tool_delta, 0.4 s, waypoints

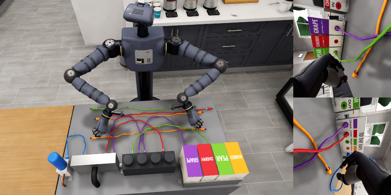R -350 1121 582, -70 71 -9, 13 0 -99, 6, tips 15 31 125, 15 62 125, 7 43 74, -10 40 66, -21 39 60. L 332 1121 639, 70 71 -5, 7 0 100, 6, tips 15 -32 124, 15 -62 125, 7 -43 74, -10 -40 66, -21 -39 59. Base. Camera 2052, -1 79 62, 100 2 0

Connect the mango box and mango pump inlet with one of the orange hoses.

R513500516504500503501t500499500i500500500m500500500r500500500l500500500 L508501517497502497501t500500500i500499499m500500500r500500500l499500500 B500500500
